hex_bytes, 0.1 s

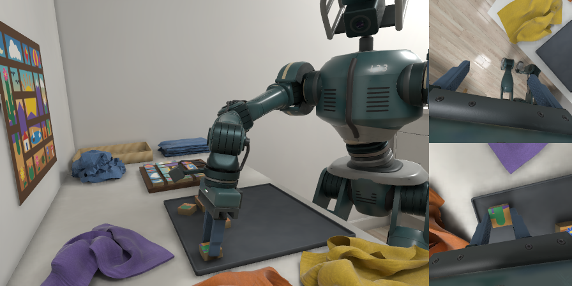R -25 306 572, -20 98 -6, -30 0 95, 36. L 413 43 500, 0 100 0, -74 0 67, 110. Base. Camera 338, -1 18 98, 100 6 0

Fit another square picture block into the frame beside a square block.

812838778800800800BA4800800800800800800000800800800
